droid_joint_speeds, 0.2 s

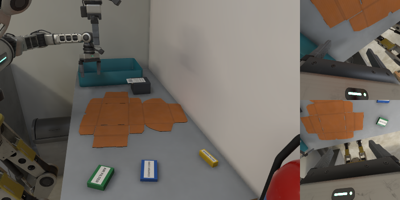R joints 141 2 -121 59 -34 98 -134, 451 -22 414, 0 0 -100, 0 -100 0, 110. L joints 74 76 -70 98 96 -93 -28, 411 386 139, -2 -16 -99, -77 -63 12, 110. Torso joints 387. Base. Camera 439 -877 562, 24 87 -43, 97 -25 3

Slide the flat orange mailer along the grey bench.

[0.00, 0.00, 0.00, 0.02, 0.00, -0.02, 0.01, 0.00, 0.43, -0.31, -0.51, 0.00, -0.22, 0.01, -0.31, 0.00, 0.005, 0.000, 0.000, 0.00]
